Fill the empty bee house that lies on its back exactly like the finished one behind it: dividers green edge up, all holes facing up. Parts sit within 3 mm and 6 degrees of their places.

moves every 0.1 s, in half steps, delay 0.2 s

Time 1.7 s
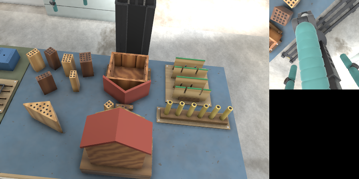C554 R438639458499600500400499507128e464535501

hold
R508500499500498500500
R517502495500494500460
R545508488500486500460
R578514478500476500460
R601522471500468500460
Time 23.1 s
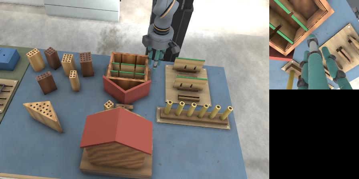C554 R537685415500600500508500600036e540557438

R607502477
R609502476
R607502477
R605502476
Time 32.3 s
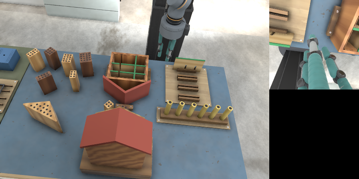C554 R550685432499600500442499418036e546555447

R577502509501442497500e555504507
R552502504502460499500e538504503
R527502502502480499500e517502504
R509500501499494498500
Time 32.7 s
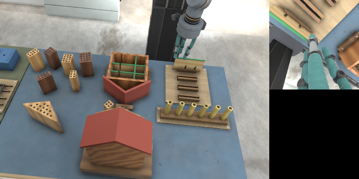C554 R568686435499600499487499401036e561555449

R501500502
hold
hold
R502510499
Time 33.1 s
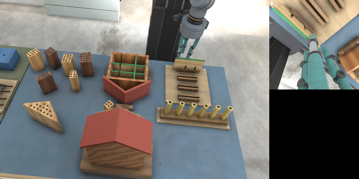C554 R570686435500600499492499400036e564555450

R502520499500498500500
R502530499
R502538499
R500534500
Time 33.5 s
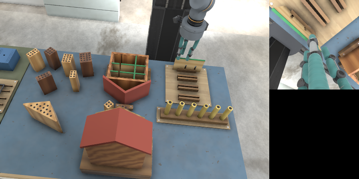C554 R570689435500600499493499400036e564557448

R500524500500500500464
R500514500
hold
hold
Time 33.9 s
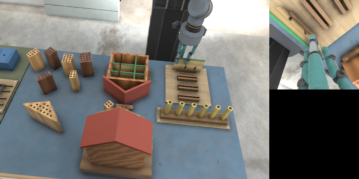C554 R571696435500600500493500400033e566564445

hold
hold
hold
hold
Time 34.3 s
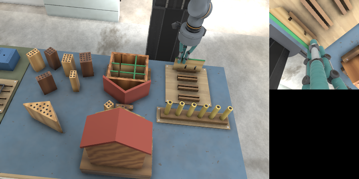C554 R571696435500600500493500400012e566564445

hold
R500488500e490492517
R500472500e487476525
R492442501499506498500e474452537
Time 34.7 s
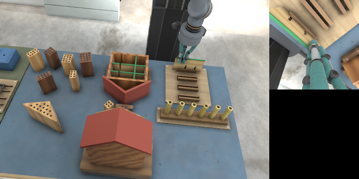C554 R570696435500600500493500400011e566564445

R478418499499514498500
R445412499500532500500
R414416497500550500500
R394442497500562500500
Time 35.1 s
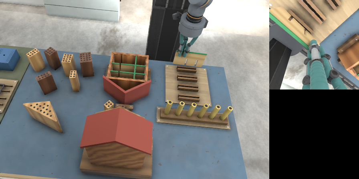C554 R567681434500600499485499401011e560555453

R386470496500568500500
R383488495500570500500
R383498495498568501500
R383500495498568501500
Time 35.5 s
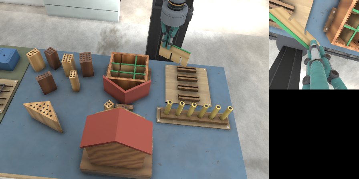C554 R544670433501600498441499419011e542545463

R383500495498568501500
R385502494498568501500
R386502496498568501500
R394502495498562501500
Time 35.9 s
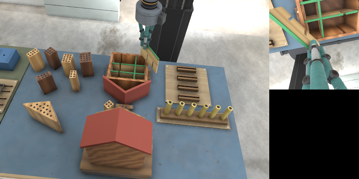C554 R518670432501600497409499459011e527547465

R407502496498554501500
R438502498498536501500
R469502498498518501500
R491502499
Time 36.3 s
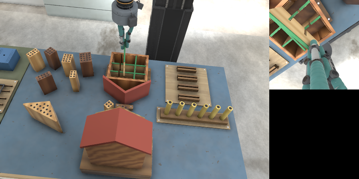C554 R496670430500600496400500503011e514551466

hold
hold
hold
R498504501
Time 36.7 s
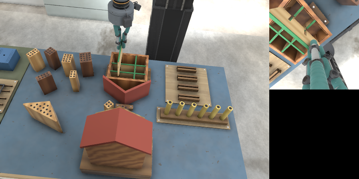C554 R494671430500600496400500507010e511551466

R498506501
R498508501
R501510502
R501510502
R501508502
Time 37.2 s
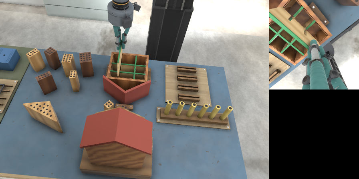C554 R494672430500600496400500507010e511552466

R501508502
R500510500503500501500
R499508498
hold
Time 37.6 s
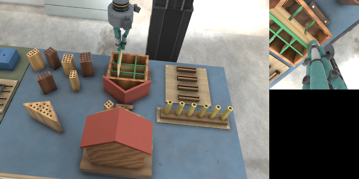C554 R494674431500600496400500507010e510553465

hold
hold
R500506500502502499500
R501514497506502498500
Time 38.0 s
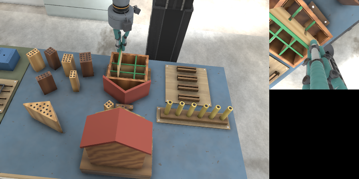C554 R494675431499600497400499507010e510554464

R500524496
R500532496
R500538500500500500500
R501544502
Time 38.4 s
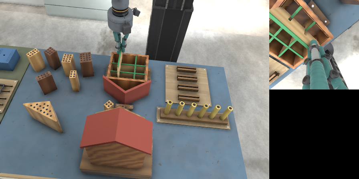C554 R494678430500600500400500508010e509557461

R500546500
R500546500e488536488
R500538500
R501528502
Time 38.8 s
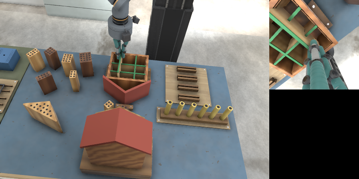C554 R494688430500600500400500508010e507563456

R500518500
R499510498500500500510
R500506500
hold
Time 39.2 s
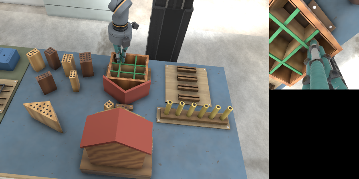C554 R494695430500600500400500508010e506569454

hold
R500500500
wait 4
R500486500
R500470500
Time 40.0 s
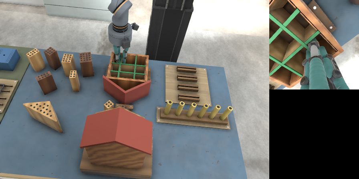C554 R494695430500600500400500508021e506569454

R505446496
R514428486500502500500
R535442466500508500500
R558470443502514499511
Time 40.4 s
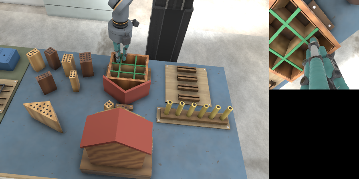C554 R494689430500600500400500508021e507564456

R574490423502518499500
R582500416500518500500
R584502417500518500500
R583500419500520500500
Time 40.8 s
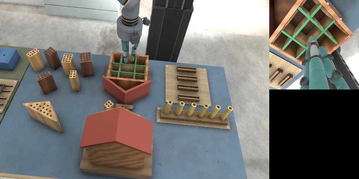C554 R505680418500600500402500517025e517559452

R583502419500520500500
R583504418498518501500
R582502416498518501500
R583502418498518501500
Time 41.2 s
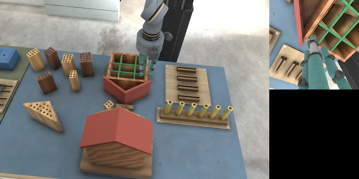C554 R524680400500600500405500532032e531564439

R584502417498518501500
R583502418498518501500
R580502421497518499500
R572502429497516499500
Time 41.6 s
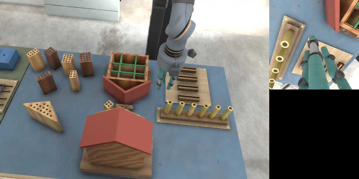C554 R543681382500600500411499545032e546571428

R548500449498510501500
R527500471498506501500
R508500488
hold
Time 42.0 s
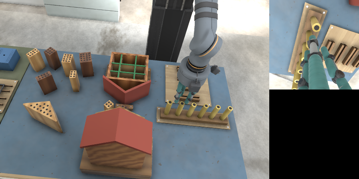C554 R559681368500600500417499556032e558581420

hold
hold
R500506500
R500514500
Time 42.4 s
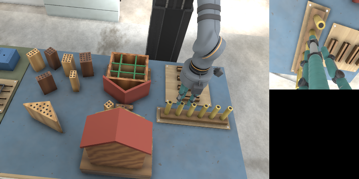C554 R560681366500600500418500557032e558582419

R497524499
R497530499
R500526500
R500518500500500500478
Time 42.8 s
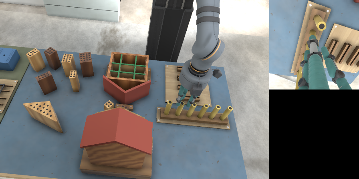C554 R560684366500600499418500557032e558583419

R500512500
hold
hold
hold
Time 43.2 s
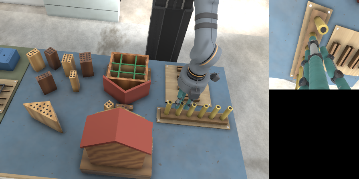C554 R560688366500600500417500557024e558586418

R500488500
R500474500
R500446500
R499422503e495458519
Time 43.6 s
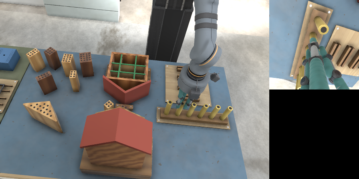C554 R560687366500600500418500557020e558586418

R499408503
R495410504
R481424517
R461440536
